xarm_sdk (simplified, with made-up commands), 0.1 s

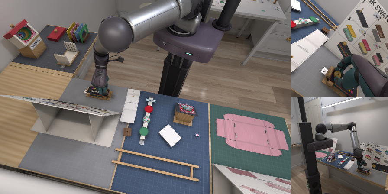R 357 -264 911, 0 0 -100, 92 39 0, 16, tips 14 32 124, 24 63 126, 6 64 125, -10 40 61, -21 40 55. Base. Camera 712 165 1644, -50 -24 -83, -49 87 4
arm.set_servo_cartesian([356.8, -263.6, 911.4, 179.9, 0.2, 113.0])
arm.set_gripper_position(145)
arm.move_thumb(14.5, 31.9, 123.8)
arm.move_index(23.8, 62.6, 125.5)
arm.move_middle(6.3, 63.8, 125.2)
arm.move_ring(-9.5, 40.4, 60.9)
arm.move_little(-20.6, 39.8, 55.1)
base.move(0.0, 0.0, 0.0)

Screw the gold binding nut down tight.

arm.set_servo_cartesian([356.6, -263.9, 911.9, 180.0, 0.2, 81.5])
arm.set_gripper_position(13)
arm.move_thumb(16.5, 39.9, 121.8)
arm.move_index(22.7, 57.9, 124.3)
arm.move_middle(6.3, 58.8, 123.2)
arm.move_ring(-9.5, 40.4, 57.9)
arm.move_little(-20.6, 39.8, 53.1)
base.move(-0.1, -0.1, 0.0)
